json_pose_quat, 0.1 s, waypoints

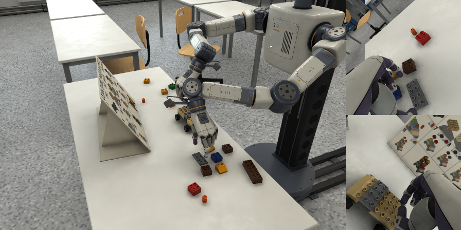R 602 -7 854, 0 0 -100, 99 16 0, 0, tips 18 34 107, 19 52 108, 6 43 74, -10 40 66, -22 39 59. L 674 260 809, 0 0 -100, 1 -100 0, 44, tips 15 -6 120, 15 -87 121, 6 -44 74, -10 -40 66, -21 -39 59. Base. Camera 1066 959 1455, -32 -78 -53, -92 39 -2
{"right": {"position": [0.602, -0.007, 0.854], "rotation": [0.001, -0.649, -0.761, -0.002], "gripper": 0.000, "thumb": [0.018, 0.034, 0.107], "index": [0.019, 0.052, 0.108], "middle": [0.006, 0.043, 0.074], "ring": [-0.010, 0.040, 0.066], "little": [-0.022, 0.039, 0.059]}, "left": {"position": [0.674, 0.260, 0.809], "rotation": [0.000, 1.000, 0.006, 0.001], "gripper": 0.044, "thumb": [0.015, -0.006, 0.120], "index": [0.015, -0.087, 0.121], "middle": [0.006, -0.044, 0.074], "ring": [-0.010, -0.040, 0.066], "little": [-0.021, -0.039, 0.059]}, "base": [0.000, 0.000, 0.000]}

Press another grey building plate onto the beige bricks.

{"right": {"position": [0.601, -0.007, 0.854], "gripper": 0.001, "thumb": [0.018, 0.036, 0.107], "index": [0.020, 0.051, 0.108], "little": [-0.021, 0.039, 0.059]}, "left": {"position": [0.674, 0.261, 0.809], "thumb": [0.015, -0.007, 0.120]}, "base": [-0.001, 0.000, 0.000]}
